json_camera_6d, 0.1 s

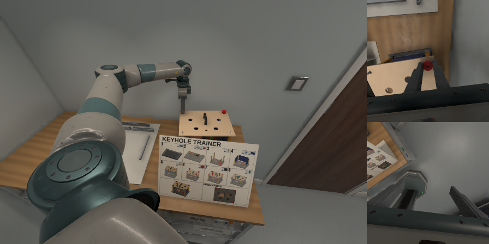R 462 152 161, 0 75 66, 68 49 -55, 128. L -3 -74 893, 0 75 66, 2 -66 75, 27. Base. Head 47 41. Camera 723, 0 -75 -66
{"right": {"position": [0.462, 0.152, 0.161], "rotation": [0.737, -0.445, 0.509, 0.676, 0.486, -0.554], "gripper": 0.128}, "left": {"position": [-0.003, -0.074, 0.893], "rotation": [-1.000, -0.013, 0.016, 0.020, -0.660, 0.751], "gripper": 0.027}, "base": [0.000, 0.000, 0.000], "head": [0.828, 0.715]}

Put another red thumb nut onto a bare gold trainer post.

{"right": {"position": [0.462, 0.152, 0.161], "rotation": [0.737, -0.446, 0.508, 0.676, 0.486, -0.553], "gripper": 0.128}, "left": {"position": [-0.003, -0.072, 0.894], "rotation": [-1.000, -0.012, 0.016, 0.020, -0.661, 0.750], "gripper": 0.000}, "base": [0.000, 0.000, 0.000], "head": [0.828, 0.715]}
